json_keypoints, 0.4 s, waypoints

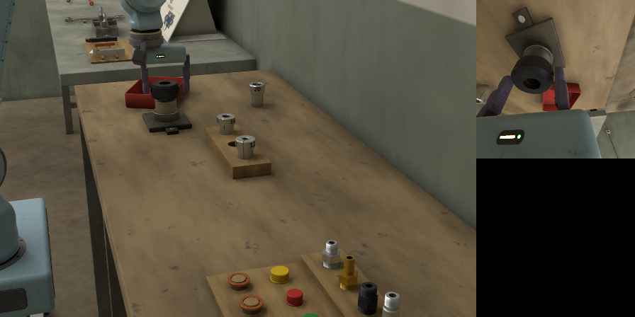R 417 210 82, 0 -1 -100, -100 9 0, 72. Camera 202 -1179 489, 26 89 -38, 96 -28 -1
{"arm": {"points": [417.3, 210.9, 201.6, 462.5, 205.9, 81.4, 370.9, 214.4, 81.8]}}

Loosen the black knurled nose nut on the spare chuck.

{"arm": {"points": [429.9, 234.2, 201.0, 458.2, 197.1, 81.2, 401.0, 269.1, 80.8]}}
